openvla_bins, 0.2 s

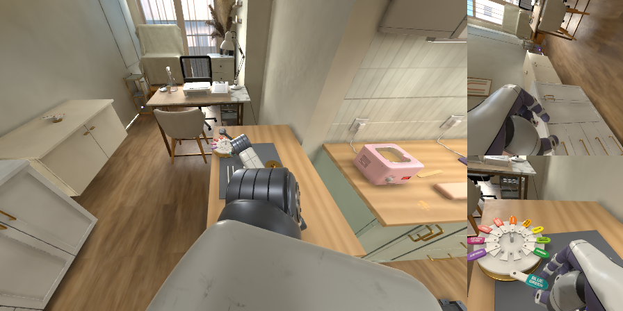R -1 -10 852, -37 53 76, 51 -58 64, 6, tips 15 32 124, 16 62 126, 7 44 67, -10 41 60, -22 40 54. L -511 423 2, -57 60 56, 6 71 -70, 12, tips 15 -28 125, 16 -66 126, 7 -43 74, -10 -40 66, -22 -39 59. Base. Head -73 42. Camera 640, 0 -74 -67

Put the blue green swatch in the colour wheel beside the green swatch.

125 115 138 125 166 159 0 128 128 128 128 128 128 128 128 128 128 128 128 128 128 128 128 128 128 128 128 128 31 128 128 128 128 128 128 128 128 128 128 128 128 128 128 128 128 128 128 128 128
